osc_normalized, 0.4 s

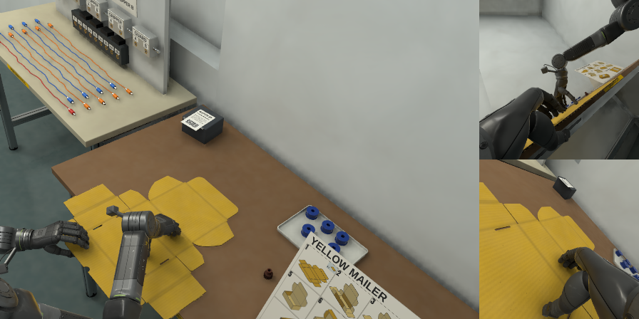R 520 -33 16, 2 0 -100, 94 34 2, 86, tips 15 -6 124, 21 96 126, 4 93 124, -12 98 122, -28 97 105. L 333 85 5, 65 -56 -52, -39 33 -86, 35, tips 16 -20 124, 19 -72 126, 5 -68 125, -12 -68 122, -29 -71 110. Base. Camera -30 -772 1171, 57 49 -66, 72 -68 12

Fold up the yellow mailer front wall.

[0.000, 0.000, 0.000, 0.000, 0.000, 0.000, -0.78, 0.001, 0.012, 0.001, 0.000, 0.000, 0.000, 0.002, 0.020, 0.004, 0.000, 0.000, 0.000, 0.000, 0.000, 0.000, 0.024, -0.003, 0.270, 0.027, 0.028, 0.018, -0.26, 0.000, 0.016, 0.003, 0.007, -0.042, -0.001, -0.001, -0.063, -0.001, 0.001, -0.064, 0.000, 0.007, -0.052, -0.004, 0.000, 0.000, 0.000]
